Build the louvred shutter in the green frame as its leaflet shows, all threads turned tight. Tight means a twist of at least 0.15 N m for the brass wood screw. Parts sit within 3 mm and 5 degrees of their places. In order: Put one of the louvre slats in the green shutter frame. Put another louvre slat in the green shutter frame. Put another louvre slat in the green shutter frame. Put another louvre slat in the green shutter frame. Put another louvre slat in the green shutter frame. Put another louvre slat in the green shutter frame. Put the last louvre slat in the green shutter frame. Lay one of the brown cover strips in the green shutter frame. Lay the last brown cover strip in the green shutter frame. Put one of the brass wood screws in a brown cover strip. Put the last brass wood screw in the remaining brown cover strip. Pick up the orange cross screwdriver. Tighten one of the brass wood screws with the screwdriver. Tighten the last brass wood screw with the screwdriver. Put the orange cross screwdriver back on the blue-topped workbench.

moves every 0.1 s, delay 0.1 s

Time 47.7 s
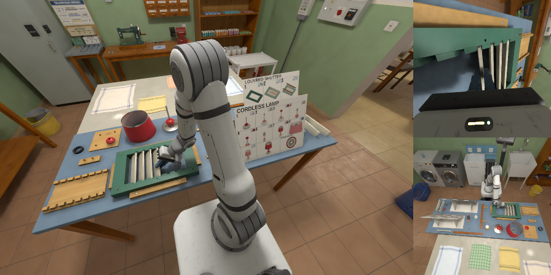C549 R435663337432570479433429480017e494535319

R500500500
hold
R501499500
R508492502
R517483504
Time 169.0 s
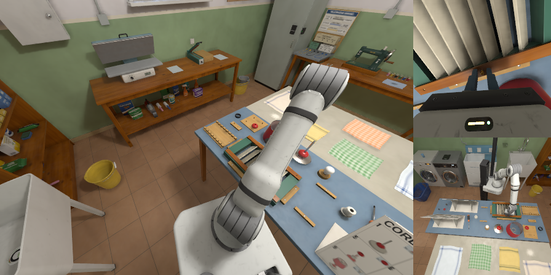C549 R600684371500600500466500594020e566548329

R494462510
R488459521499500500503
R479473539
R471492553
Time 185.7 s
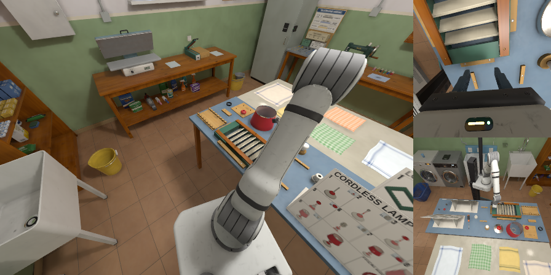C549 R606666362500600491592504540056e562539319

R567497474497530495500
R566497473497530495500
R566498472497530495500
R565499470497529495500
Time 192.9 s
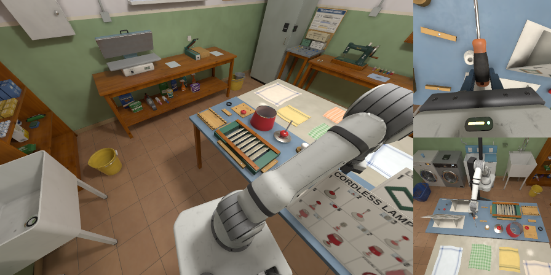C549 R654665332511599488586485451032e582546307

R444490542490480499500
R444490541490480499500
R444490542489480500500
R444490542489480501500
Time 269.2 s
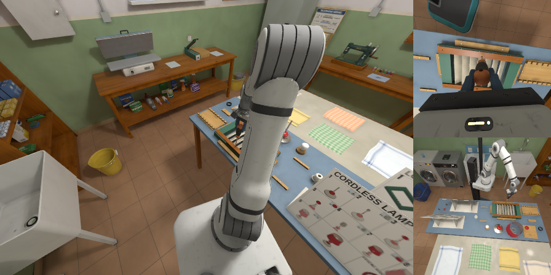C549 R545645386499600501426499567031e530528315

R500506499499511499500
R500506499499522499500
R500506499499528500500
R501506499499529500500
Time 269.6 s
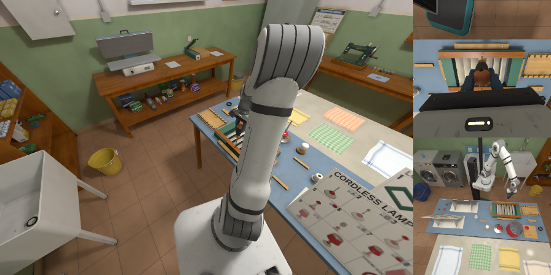C549 R545645386500600501444499583031e530528314

R500506499499529500500
R500506499499529500500
R500506499499529500500
R500506499499529500500
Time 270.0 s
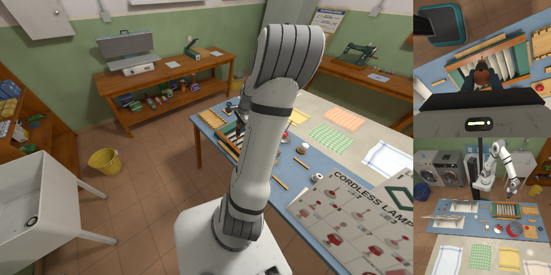C549 R545645386500600501479499598031e530528314

R500506499499529500500
R500506499499529500500
R500506499499529500500
R500506499499529500500
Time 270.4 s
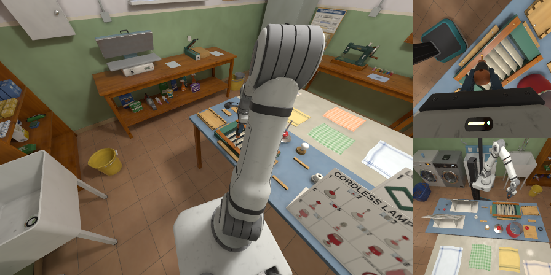C549 R545645386500600501516499599031e530528314

R500500501500494500500
hold
hold
hold
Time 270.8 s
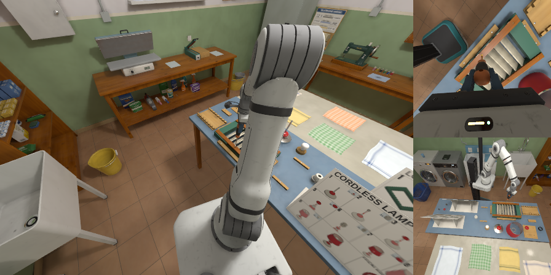C549 R545645386500600501511499599031e530528314

hold
R500498500
R500497500
R500495500501499500500
R500495500
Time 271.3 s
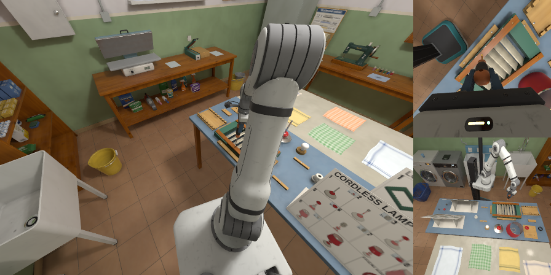C549 R545644386500600501511499599031e530528313

hold
hold
R500499500
hold
hold
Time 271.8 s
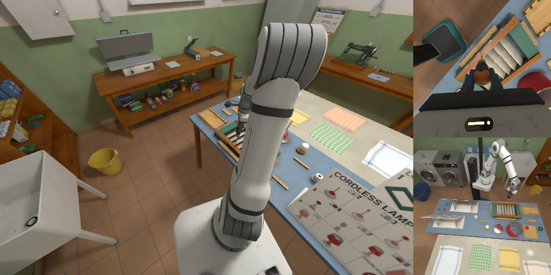C549 R545643386500600501510499599031e530527313

R501488499
R505478498500502500500
R523476492501511499500
R545484486503521498500
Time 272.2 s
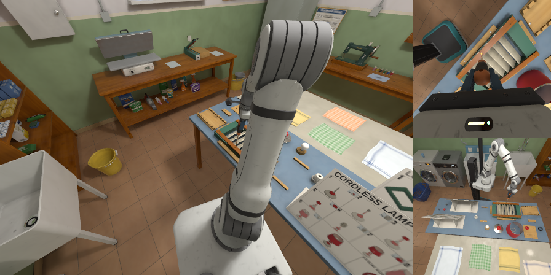C549 R548636385500600502516498599031e530526309

R562494481504528497500
R568501479505531497500
R570505478506533497500
R571506478507533497500
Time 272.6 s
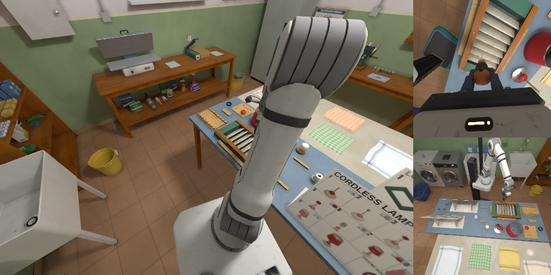C549 R574636377505600508554490583031e537525303

R572505478507533498500
R572505478508533498500
R572505478508533499500
R572505478509533499500
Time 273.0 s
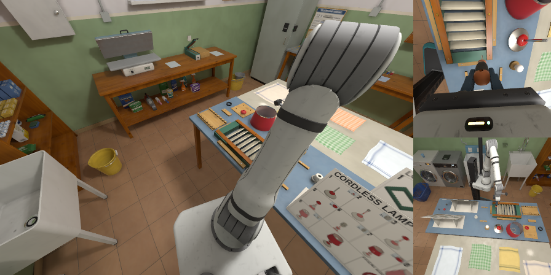C549 R603638368512598514585482549031e546526302

R572505479509533500500
R571505478510532501500
R571505478511532501500
R572505478511532501500
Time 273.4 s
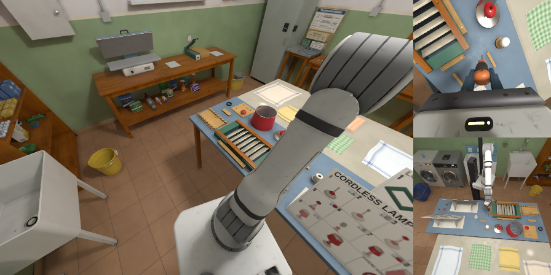C549 R631640359518596521598480504031e559530301

R572505479511532502500
R572505479512532503500
R572505479513532503500
R571505478513530503500
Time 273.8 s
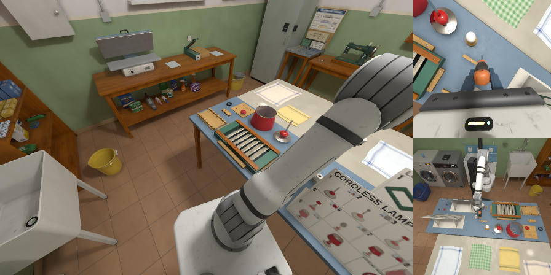C549 R660642350525593527590488459031e574537299

R564509479512526503500
R554514480510521503500
R538521482507514502500
R526525484504508501500
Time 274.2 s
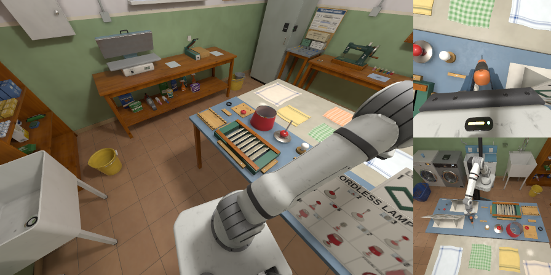C549 R682647342529590531574499433031e588547297

R515524487
R509520490
R504512494
hold
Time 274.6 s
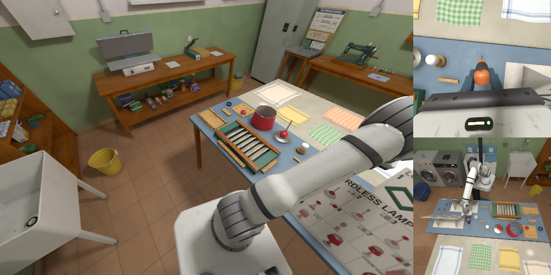C549 R686655337530590532572500431031e593552296

R501501499
hold
hold
hold
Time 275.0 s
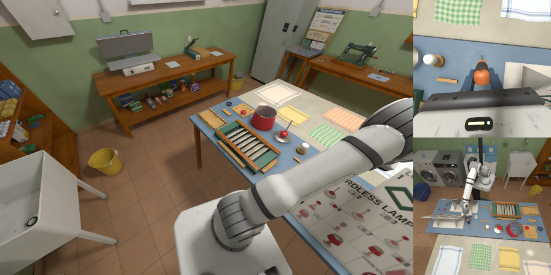C549 R687656337530590532572500431031e593552296

R499506500
R499513500
R496517496498500502500
R492516491496500504500
R486515485494500505500
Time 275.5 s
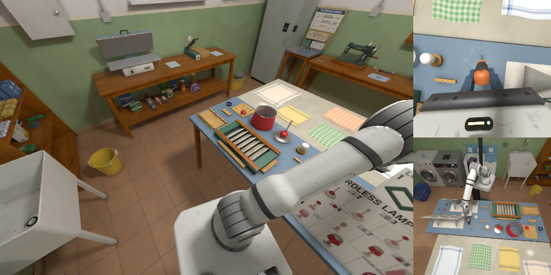C549 R685661336529591530572500431031e595554296

R482518481492500507500
R479525477489501510500
R477531475488501512500
R476536476488500511500
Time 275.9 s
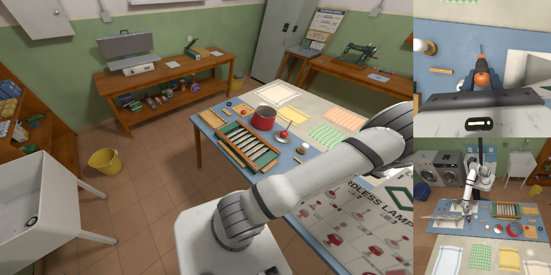C549 R679668329520596521572500431032e596555296

R477538477488500511500
R480539481489500510500
R484540483491500509500
R488536487493500506500
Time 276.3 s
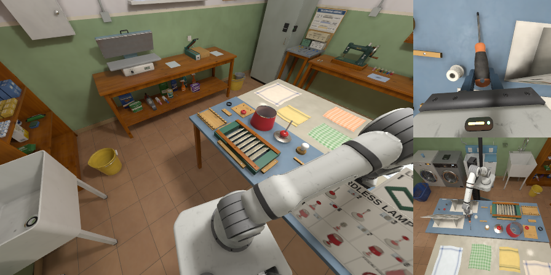C549 R670683320506600507572500431032e601562297

R491531491495500505500
R493524494496500503500
R496520496497500502500
R498512497
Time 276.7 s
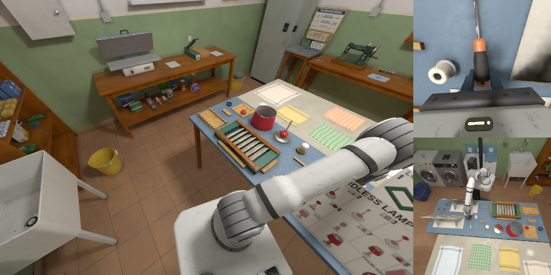C549 R667695316502600502572500431032e605568298

hold
hold
R499500500499500501513
hold
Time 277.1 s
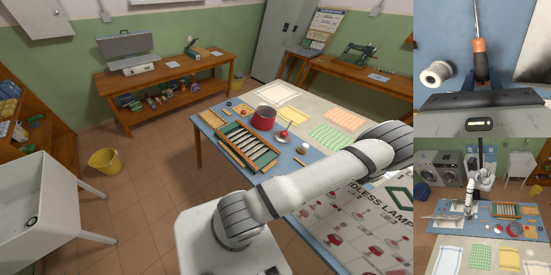C549 R666697316501600501572500431031e605569298

hold
hold
R500498500
R500490501
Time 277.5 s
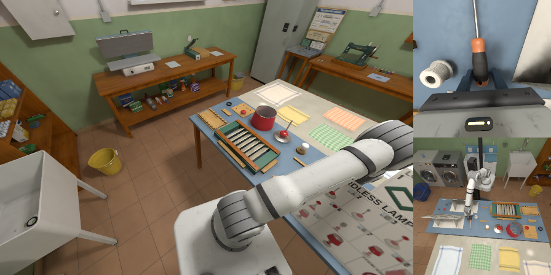C549 R666697316500600500572500431044e605569298

R501479502
R501468503
R500461505500500500536
R498453512
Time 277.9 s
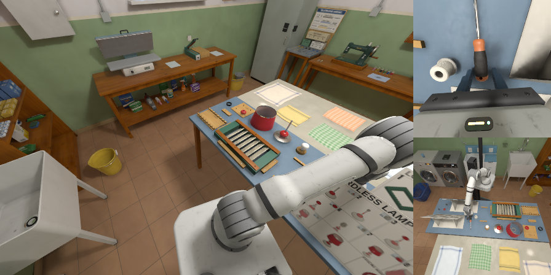C549 R666687317501600500572500431044e601562298

R495447519
R488446529500498500500
R481450536500496501500
R475458539500494501500
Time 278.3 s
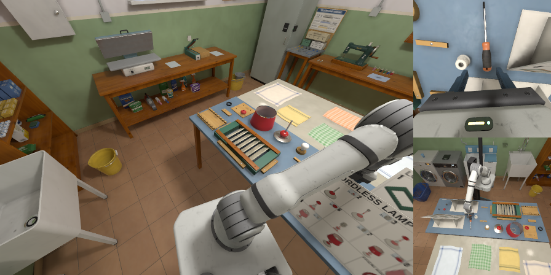C549 R663667326501600500573500432075e591551301

R474467538500494500500
R479478529500495500500
R486486519
R494493508
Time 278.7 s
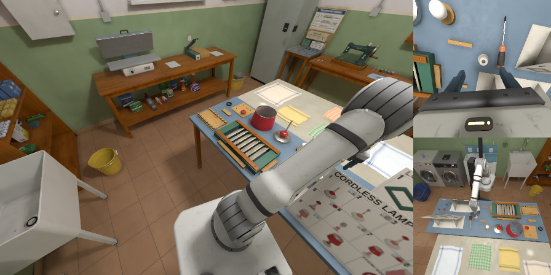C549 R654654339501600500578499438080e583545304

R497497503
hold
hold
R500500500500499500500
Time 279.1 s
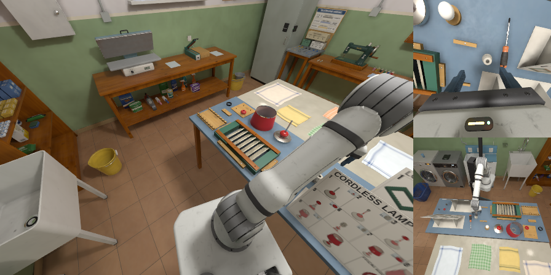C549 R653653341500600500578500438080e582545305

hold
hold
hold
hold
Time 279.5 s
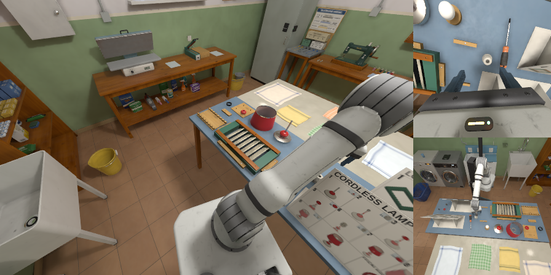C549 R653653341500600500579500438080e582545305

hold
hold
hold
hold
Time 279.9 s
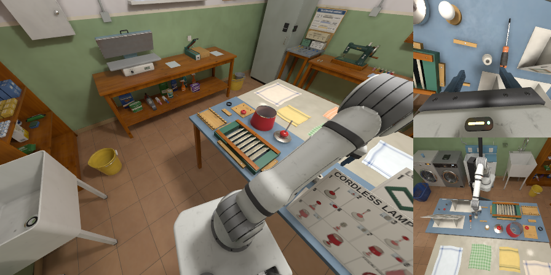C549 R653653341500600500579500438080e582545305

hold
hold
hold
hold
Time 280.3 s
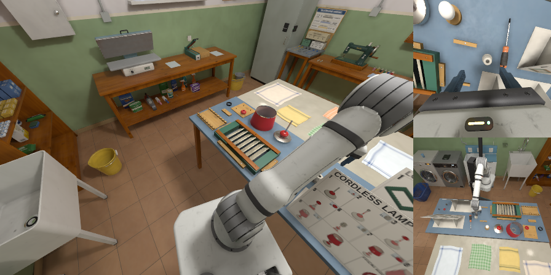C549 R653653341500600500579500438080e582545305

done
